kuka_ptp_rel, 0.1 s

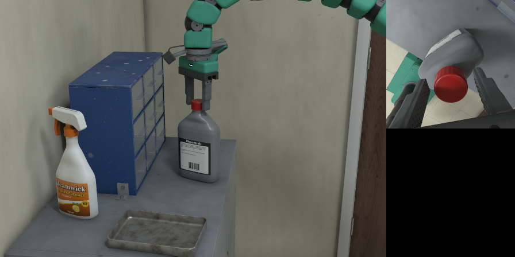R joints -28 16 17 10 -22 29 135, 683 38 1121, 1 0 -100, 74 -68 1, 56. Torso joints 421. Camera 488 1411 1547, 14 -93 -34, -99 -15 -1

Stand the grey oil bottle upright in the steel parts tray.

PTP_REL {A1 1.03, A2 -0.69, A3 -0.60, A4 1.33, A5 -1.47, A6 -1.54, A7 -3.88}
GRIP(64.4)
